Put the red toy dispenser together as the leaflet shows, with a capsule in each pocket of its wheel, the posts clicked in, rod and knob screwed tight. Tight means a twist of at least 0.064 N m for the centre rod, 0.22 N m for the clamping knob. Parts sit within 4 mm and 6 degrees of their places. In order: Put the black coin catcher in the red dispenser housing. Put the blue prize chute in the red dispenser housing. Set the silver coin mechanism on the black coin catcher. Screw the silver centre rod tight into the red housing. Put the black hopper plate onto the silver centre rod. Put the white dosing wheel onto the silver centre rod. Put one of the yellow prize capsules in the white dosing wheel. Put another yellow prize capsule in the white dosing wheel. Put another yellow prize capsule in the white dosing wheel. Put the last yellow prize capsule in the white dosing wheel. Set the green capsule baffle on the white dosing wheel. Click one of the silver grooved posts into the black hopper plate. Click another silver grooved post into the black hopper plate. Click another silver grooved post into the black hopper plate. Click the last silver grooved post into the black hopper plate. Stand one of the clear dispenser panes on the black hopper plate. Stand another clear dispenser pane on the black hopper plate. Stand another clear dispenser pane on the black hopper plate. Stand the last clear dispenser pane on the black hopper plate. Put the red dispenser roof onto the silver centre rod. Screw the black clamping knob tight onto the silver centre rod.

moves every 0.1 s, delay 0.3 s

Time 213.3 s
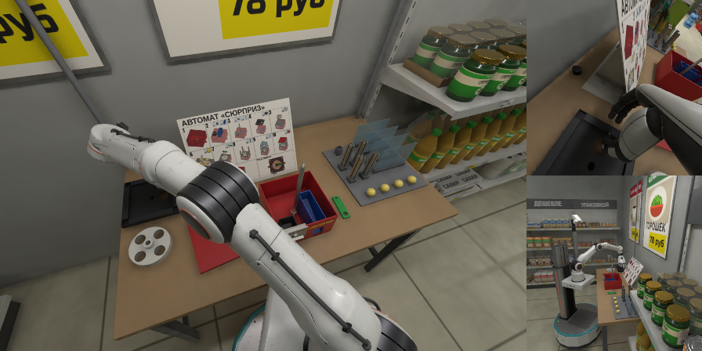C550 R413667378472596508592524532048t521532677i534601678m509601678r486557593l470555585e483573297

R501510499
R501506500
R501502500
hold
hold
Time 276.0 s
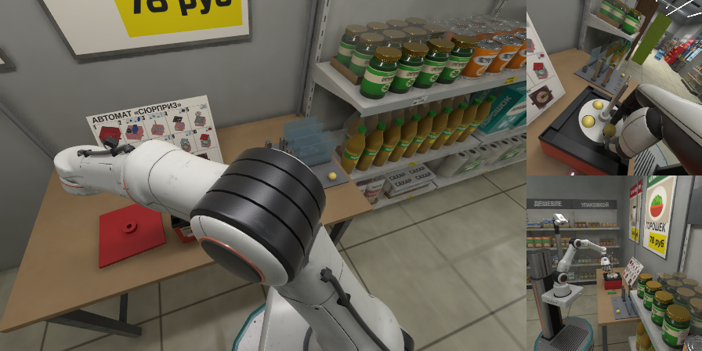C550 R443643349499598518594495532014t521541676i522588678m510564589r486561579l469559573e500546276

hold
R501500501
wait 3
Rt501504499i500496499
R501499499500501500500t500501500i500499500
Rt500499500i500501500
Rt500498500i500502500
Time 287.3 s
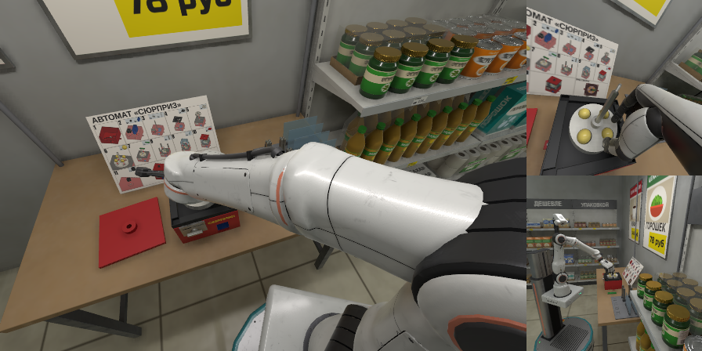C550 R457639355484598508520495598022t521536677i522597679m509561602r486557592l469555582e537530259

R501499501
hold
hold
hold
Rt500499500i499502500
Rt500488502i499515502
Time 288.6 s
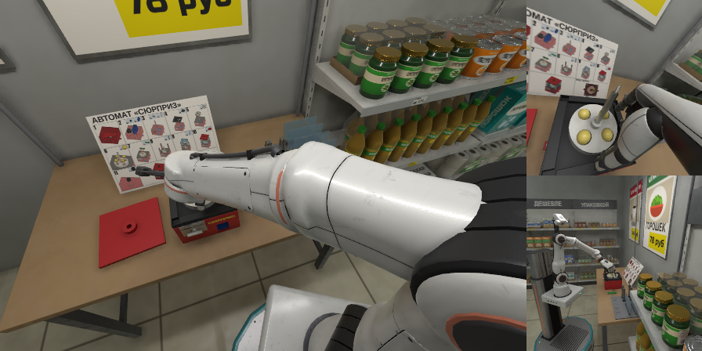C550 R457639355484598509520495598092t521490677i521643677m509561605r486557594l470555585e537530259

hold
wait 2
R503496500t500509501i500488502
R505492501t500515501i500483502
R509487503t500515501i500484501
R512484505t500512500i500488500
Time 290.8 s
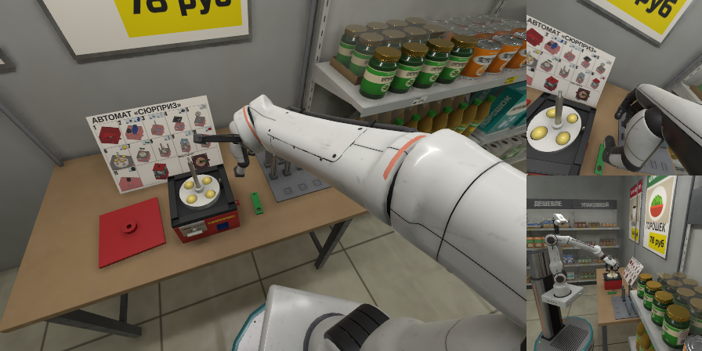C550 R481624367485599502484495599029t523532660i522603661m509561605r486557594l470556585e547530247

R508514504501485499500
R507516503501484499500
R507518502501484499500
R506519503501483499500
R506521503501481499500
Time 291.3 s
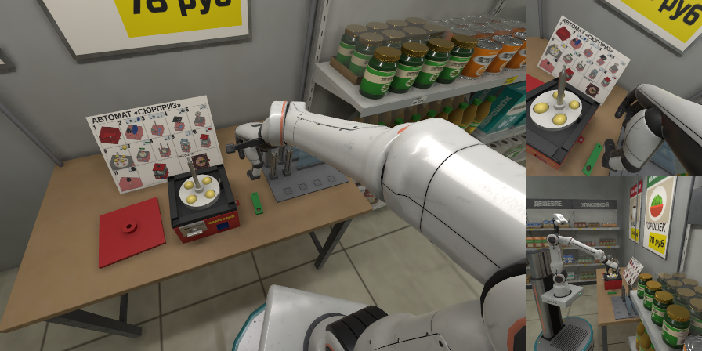C550 R487632370488599499457495590033t522529662i522604663m509561605r486557594l470555585e544530253

R505522502501480500500
R504523501501480500500
R504524501502480499500
R504524501502480499500
R503524501501479500500
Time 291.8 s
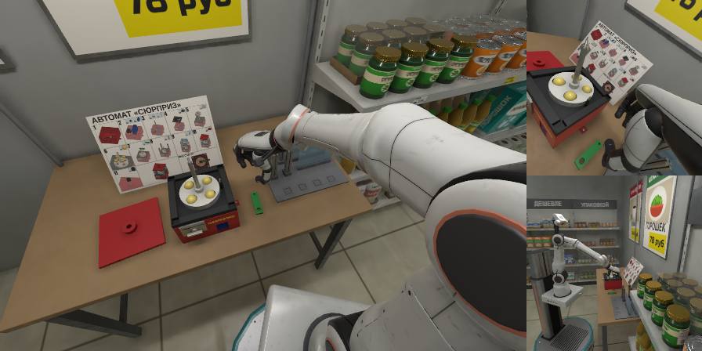C550 R490643371491600497428495570033t522529662i522604663m509561605r486557594l470555585e542531267

R503524500501480500500
R502524500501480499500
R502523500502480499500
R502524500502480500500
R502524499501480500500
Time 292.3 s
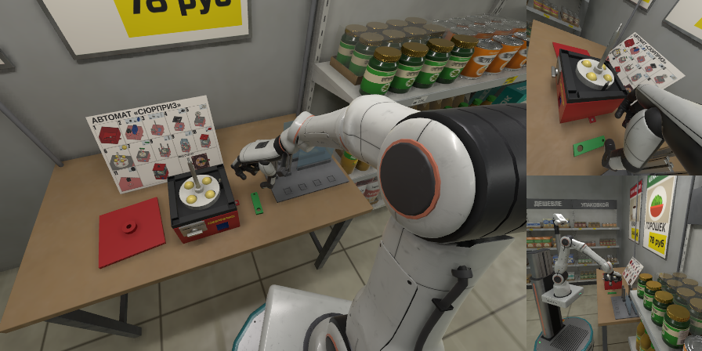C550 R491657372494600497407495537033t522529662i522604663m509561605r486557594l470555585e540536284

R502524499501480500500
R501523499501480500500
R501522499501481500500
R501520499502483501500
R501514499501488501500
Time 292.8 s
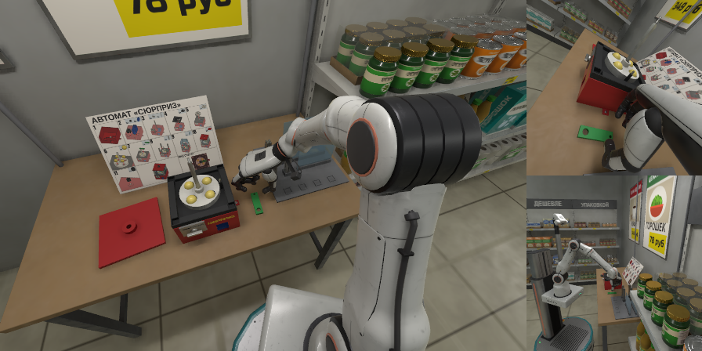C550 R492671372496600498400496498033t522529662i522604663m509561605r486557594l470555585e538544300

R501508499500493500500
R500502499500497500500
hold
R501499499
hold
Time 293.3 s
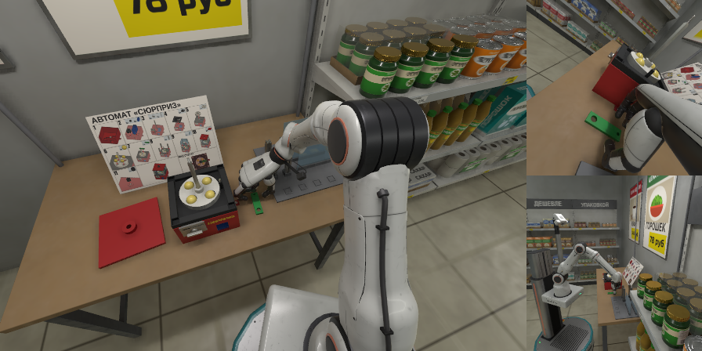C550 R492679372496600499404496474033t522529662i522604663m509561605r486557594l470555585e537550308

R501500499t501504493i501497494
R500501499t502505493i502496494
R500503499i501496496
R500504499501500499500t501502499i501496499
R501504499t500501500
R501504498t500502500
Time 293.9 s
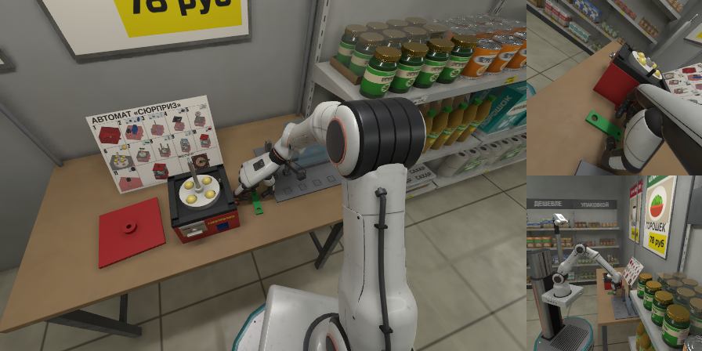C550 R492680372496600499404495474026t523533655i524600657m509561605r486557594l470555585e537550309

R501504498i500499500
R501503499t500502500
R501503499
R501504499
R500499499
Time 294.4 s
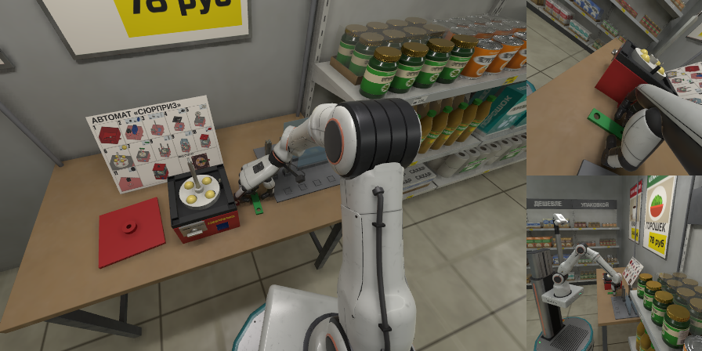C550 R492683372497600499404497474022t524536655i524597657m509561605r486557594l470555585e536551309

R500498499
hold
hold
hold
hold
Rt501504500i501495500
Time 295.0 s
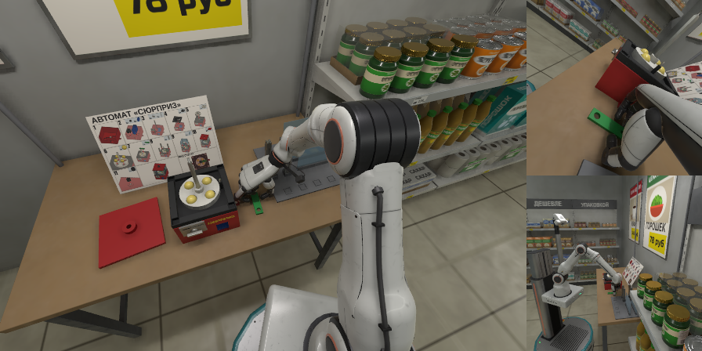C550 R492683372497600499404497474021t524536655i524597657m509561605r486557594l470555585e536551309

hold
Ri500495500
Rt500502500i500495500
Rt500502500i500495500
Rt500503500i501495500
Rt499500500i500499500
Rt500501499i500498499r500500499l501500499
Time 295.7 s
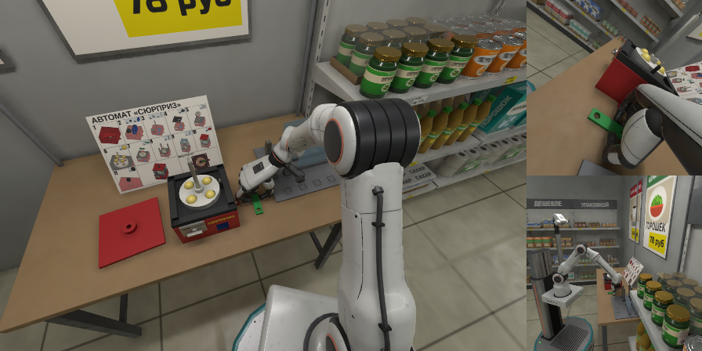C550 R492683372497600499404497474013t524541655i525589657m509561605r486557594l470555585e536551309

Rt500503498i500495497m500500496r500500496l501501496
Rt501506498i501493497m500499495
Ri501494497m500500495r500500496l501501496
Rt501507498i501494498m500500495r500500496l501501497
Ri501494498m500500495r500500496l501501497
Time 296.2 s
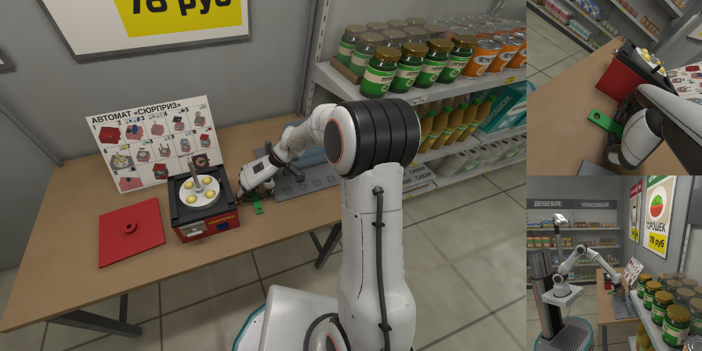C550 R492683372497600499404497474011t524542654i525586656m509561602r486557591l470556581e536551309

Rt501507498m500500496r500501496l500501497
Rm500500496r500501496l500500497
Rm500500496r500501496l500501497
hold
R500499498m500501497r499501497l500501497
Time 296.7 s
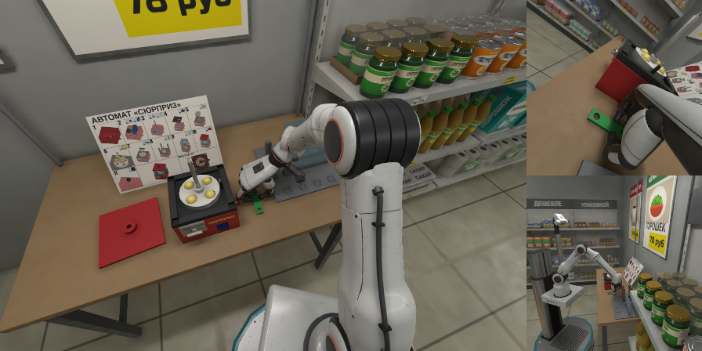C550 R492683372497600499404497474010t524543654i525586656m509561594r486558584l470558576e536551309

hold
Rm500502498r499502498
hold
hold
R501495499
R501489499500501501500
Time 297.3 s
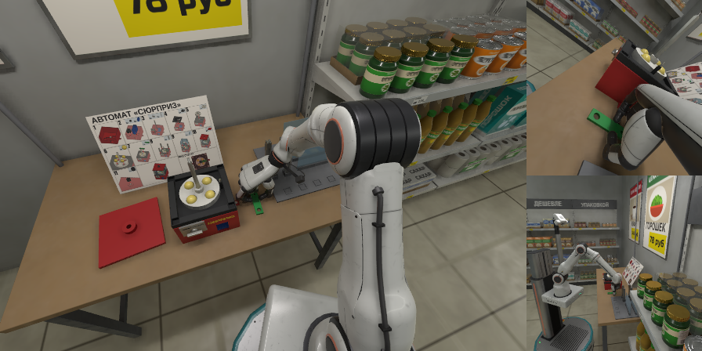C550 R492683372497600499404497474011t524543655i525586656m509563589r486560580l469559572e536551309

R500476499500507501500
R499462498500513500500
R497448497500521500500
R495441497500527500500
R492437496500529500500
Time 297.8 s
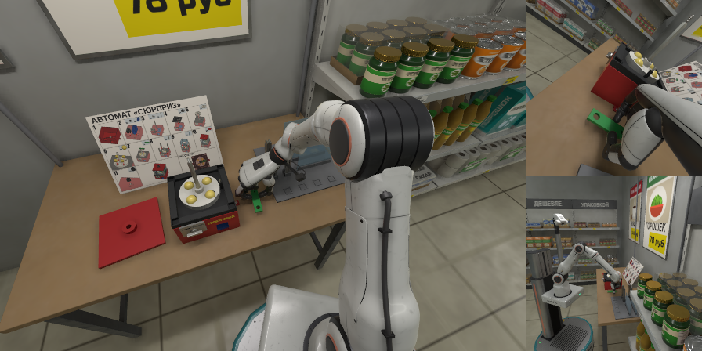C550 R491673372496600500401496484011t524543655i525586656m509563589r485560580l469559572e537545302

R489439495500529500500
R487443495500528500500
R487448495500526500500
R487453495500523500500
R486458495500521500500
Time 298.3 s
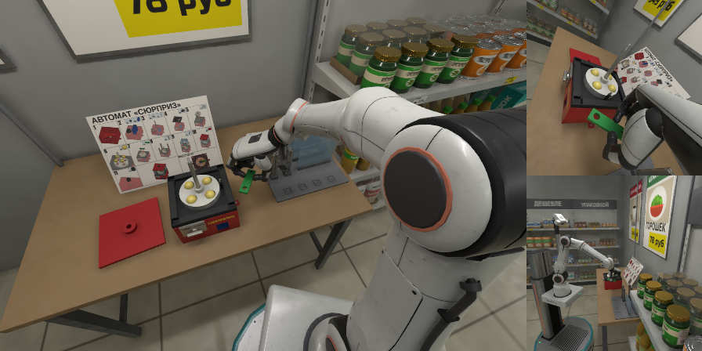C550 R486641370496600502407496537011t524543655i525586656m509563589r485560580l469559572e541532271

R485462496500519500500
R484465495500518500500
R484468495500517500500
R481471494500517500500
R479475493500517500500
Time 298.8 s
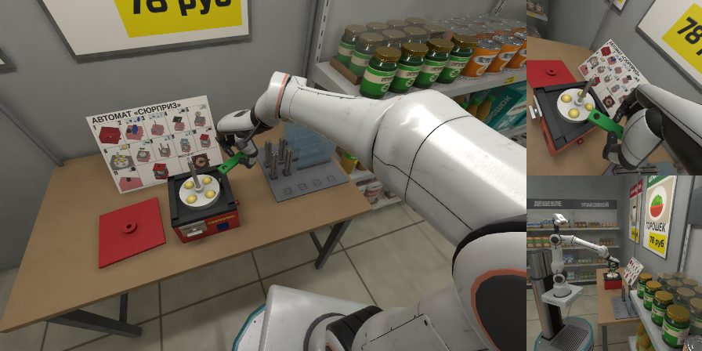C550 R478619368497600503429496570011t524543655i525586656m509563589r485560580l469559572e544530253

R476480493500517500500
R474489493500517500500
R474497493500516500500
R480502495500512500500
R488503496500507500500
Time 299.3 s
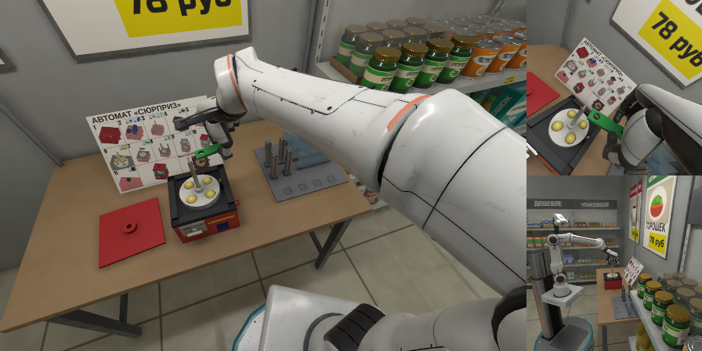C550 R465607365498600504456496589011t524543655i525586656m509563589r485560580l469559572e545530251

R496502498500503500500
hold
hold
hold
hold
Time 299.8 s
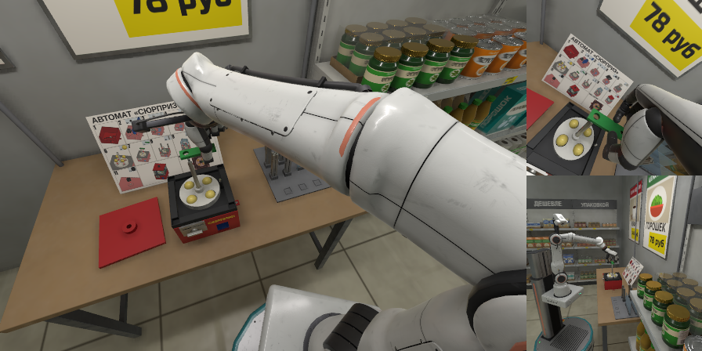C550 R459608363498600504467496594011t524543655i525586656m509563589r485560580l469559572e544530254

R501503500
R501507500499501500500
R502512501498501500500
R502514501497501500500
R502511500
R501506500
hold
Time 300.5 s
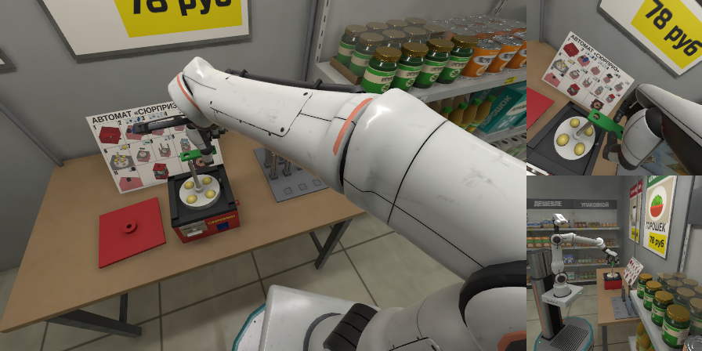C550 R459612364499600502468498595011t524543655i525586656m509563589r485560580l469559572e542530255

hold
hold
hold
hold
R501501499
R501503499
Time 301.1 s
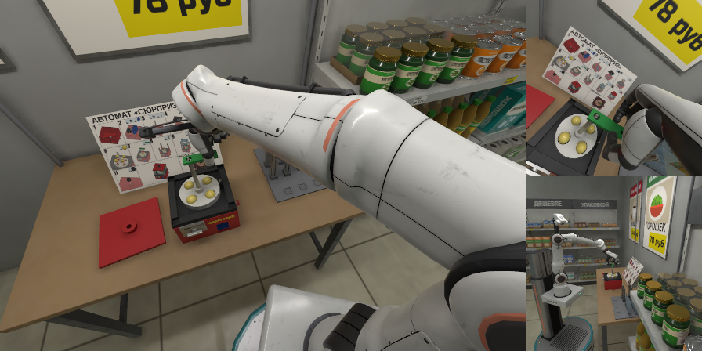C550 R459614364499600501469499595011t524543655i525586656m509563589r485560580l469559572e542530256

R501504500
R501504500
R501504500
R501504499
R501503499
hold
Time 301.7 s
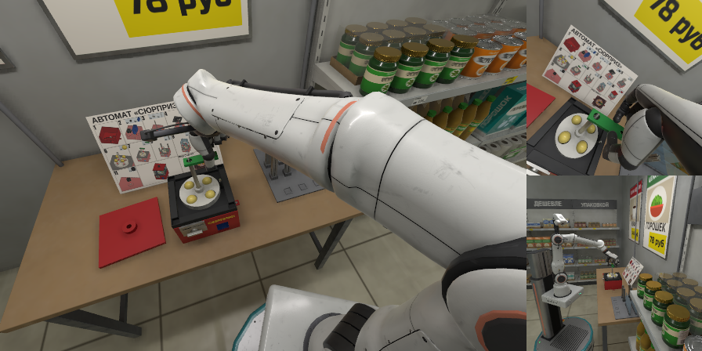C550 R459616364499600501469499595011t524543655i525586656m509564589r485560580l469559572e541530256

hold
hold
R501504500
R501510500
R501520499
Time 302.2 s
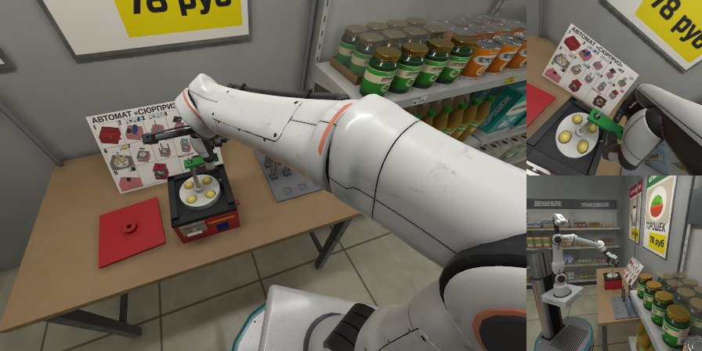C550 R459618364499600501469499595011t524543655i525586656m509564589r485560580l469559572e541530256

R501528499500500500500
R501532500
R501531500
R502527499
R501520499
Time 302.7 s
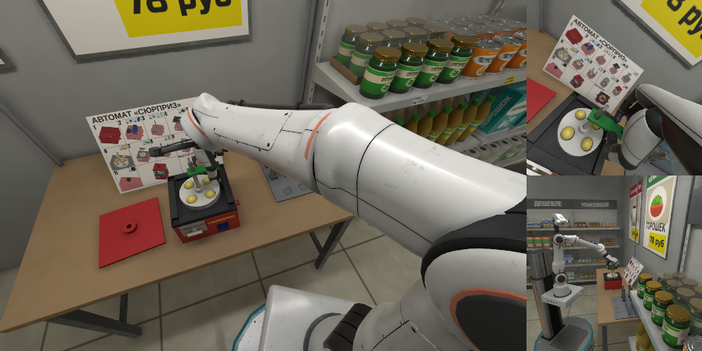C550 R459630364499600500468499595011t525543655i525586656m509564589r485560580l469559572e539530260

R501512500
R501506500
hold
Rt501508497i501494498r500502499
R501499499
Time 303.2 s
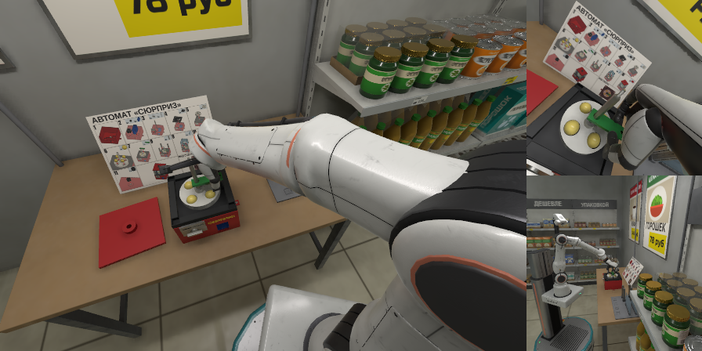C550 R459640364499600500468499595011t524543655i525586656m509563589r485560580l469559572e536531263

hold
hold
R500501499
R500502499500500501500
R500504499
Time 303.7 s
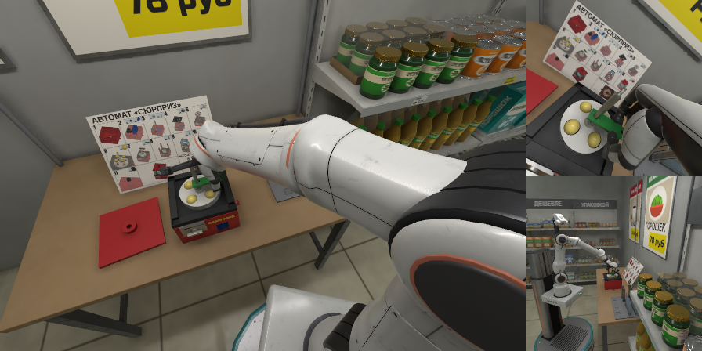C550 R459640364499600501468499595011t525543654i525586657m509564589r486561579l469559572e536531263

R501504499500500501500
R501504499
R501503500
R501504500
R501504500
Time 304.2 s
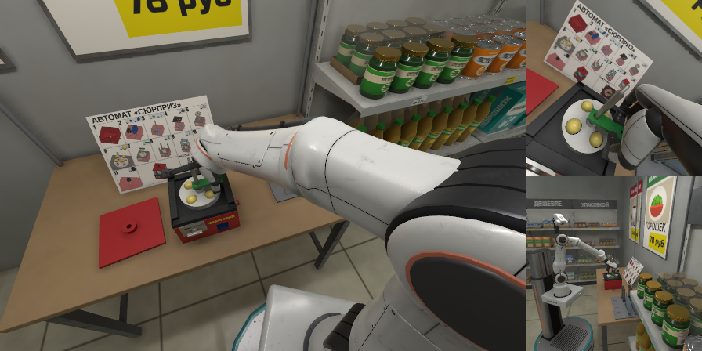C550 R459642364498600500468499595011t525543654i525586657m509563589r486561579l469559572e536531263

R501504499
R501503499
hold
R501499500
hold
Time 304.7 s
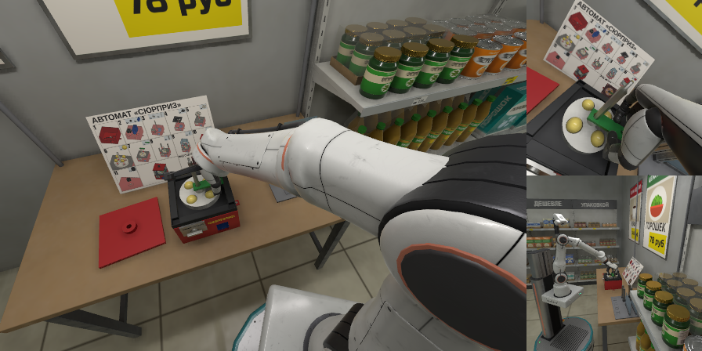C550 R459645364497600500468499595011t525543654i525586657m509563589r486561579l469559572e535531264

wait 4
Rt501506498i501494498
Rt500502499i500498499
R501499499t500499500i500501500
Rt500499500
R501498499t500498500i500502500
R501495499t500498500i500502500
R501491499t500496500i500505500m500500501r500500501l500500501
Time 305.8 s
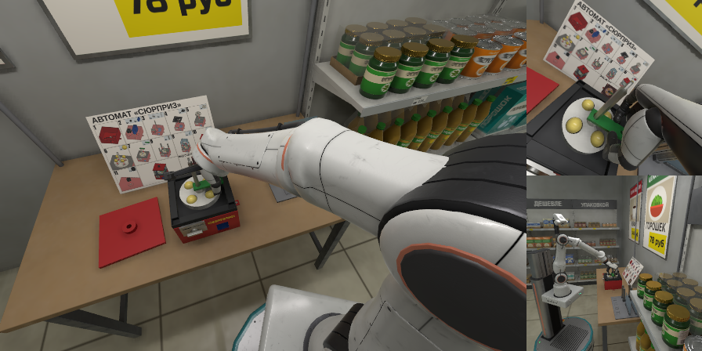C550 R459644364498600500468499595013t524542655i525588657m509564589r486561579l469559572e535531264

R501488500t500494500i499508500m500499507r500499502l500499502
R501490500t500497500m500499508r500497508l501497507
R501493500m500500509r500498505l501498505
R500496500m500500508r500498509l501497505
Rm500499507r500499507l501498504
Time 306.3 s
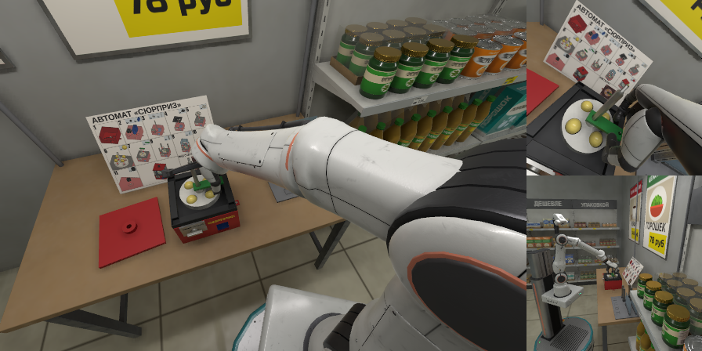C550 R459641364497600501468499595021t524536655i524595657m509563594r486560581l469558574e536531262

R501499499r500499506
Rl501500502
Rm500500501l501501502
hold
Rt499499501i499502502
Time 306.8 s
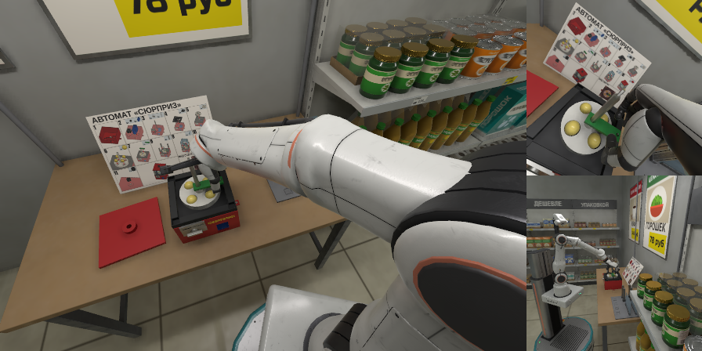C550 R459640364498600500468499595022t524536655i524597657m509561605r486557593l470554582e537531262

Rt500491511i498512513
Rt500474521i497531520
Rt501459519i499541515l500500501
Rt498461507i501533504
Rt497477499i501513499
Rt497490498i500506499
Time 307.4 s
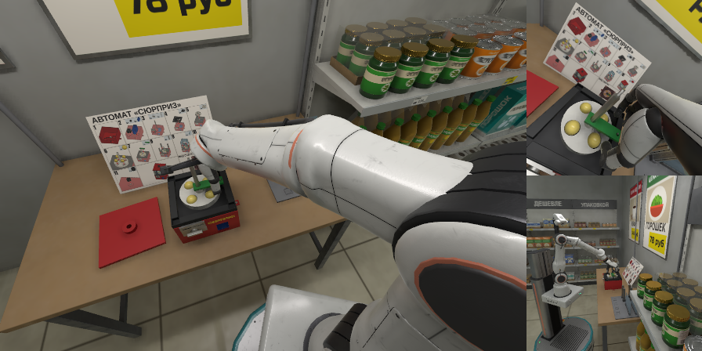C550 R459640364498600500468499595067t524508677i521632678m509562605r486557594l470555584e537531262

Rt499497499i500503499
hold
hold
R502499501t500508502i500488502
R504498503t500514502i500482502
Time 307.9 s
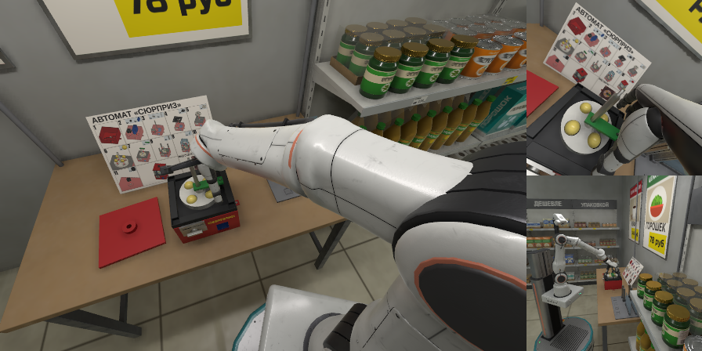C550 R459639364498600500468499595100t521484675i522648676m509562605r486557594l470555584e537531262

R507496506t500514501i500484501
R509495509i500488500
R510495511i500488500
R511495511i500488500
R510496511500499500500t500486498i500488500
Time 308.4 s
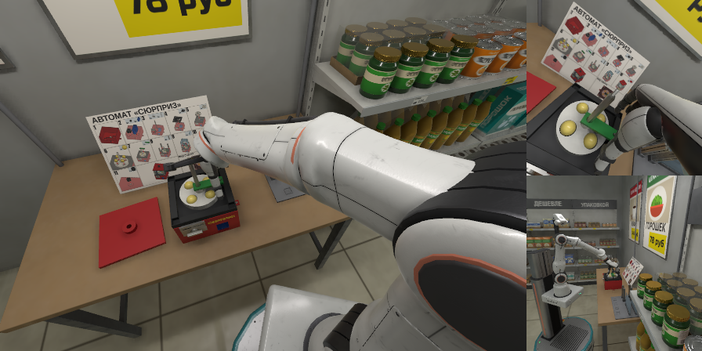C550 R462638366497600500468499595073t522500679i522628678m509562605r486557594l470555584e537531262

R511496511i500488500
R511497511t500492499i500488500
R512498511i500488500
R512499512t500502500i500497500
R512498512t500508501i500497499m500500499r500500499l500500499
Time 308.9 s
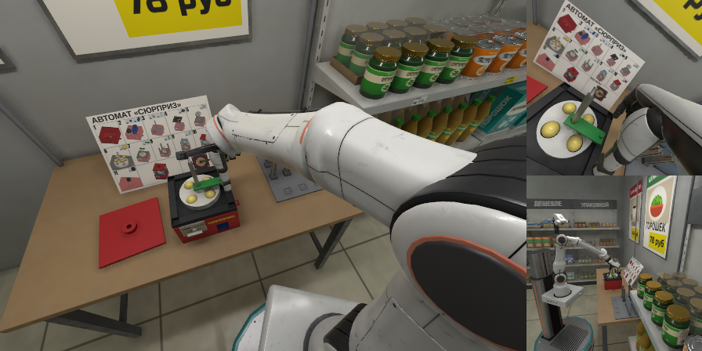C550 R467637373497600500468499595075t522488676i522607678m509562605r486557594l470555584e537531264

R511498511t500503500i500498500m499500500r500500501l501500500
R511498511501500499500t499506500i499496500r500500501
R511498512t499509500m500500501l500500501
R512498512t500512500i500496500
R512499511t500511500i500497500
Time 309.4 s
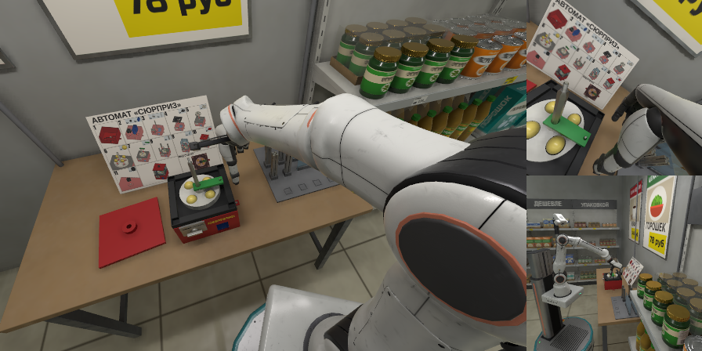C550 R473636380498600500467499595065t522495677i522600678m508561605r486557594l470555584e537531267

R512499511t500511500
R511498511t500512500
R511498512t500512500
R511498512t500512500
R512499511t500513500
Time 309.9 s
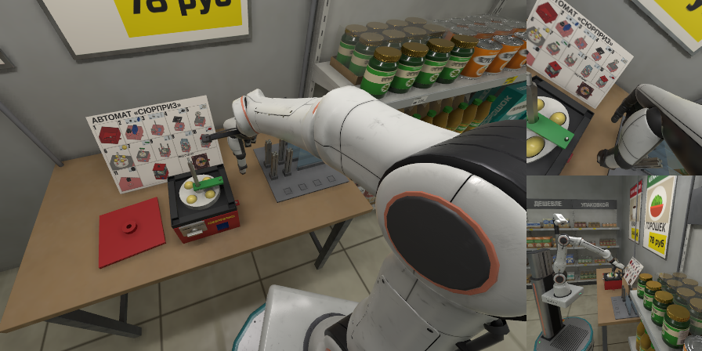C550 R479636386499600500467499594044t521514677i522597678m509561605r486557594l469555585e536532270

R512498511t500513500
R512499511t500502499i500497499r500500499
R511499511500500499500t501504499i501493499m500501497r500500497l501501498
R511499511t500505500i499500500m500501500r500500499l501500500
R512498512t500504500i499500500l501500500
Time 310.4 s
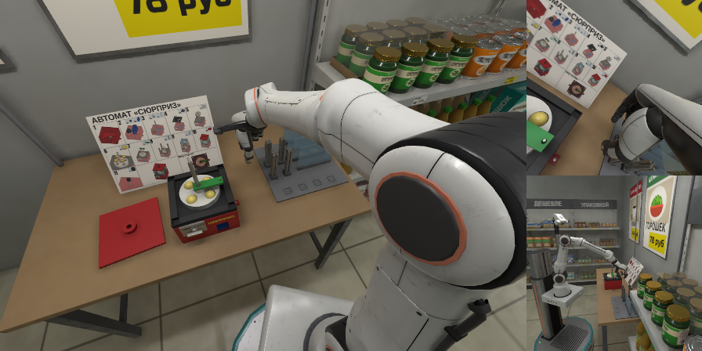C550 R485636393499600500467499595026t521532677i522597678m509561605r486557594l469555585e536533274

R512499511t499500500i499503500r500500501l500500501
R511499511t500501500i500499500
R512499511t500505499i500495499m500500498r500500499l500500499
R511498511t500501500i500501500m499500500r500500501l501500500
R511499511t500500501i500503501m500500501r500500501
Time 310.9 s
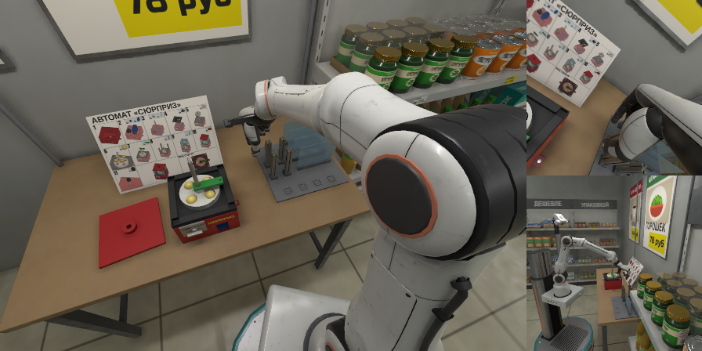C550 R491636400500600500467500594023t521534676i521596678m509562605r486557593l470555585e536534278

R512499512t500499501l500500501
R512499511
R511500511
R511500511
R511500511
